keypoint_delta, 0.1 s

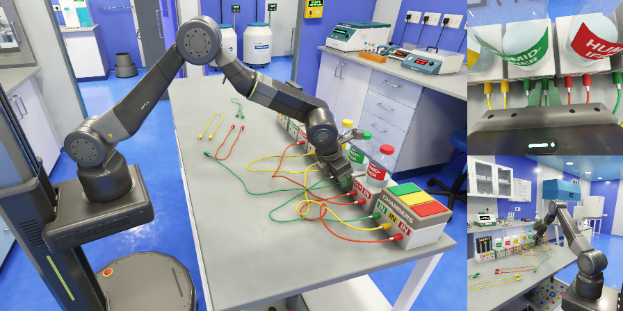R 320 509 656, 45 88 13, 26 1 -96, 13. Base. Camera 547, -1 53 85, 100 2 0

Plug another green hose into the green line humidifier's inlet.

R509500503512496489505495513 B500500500
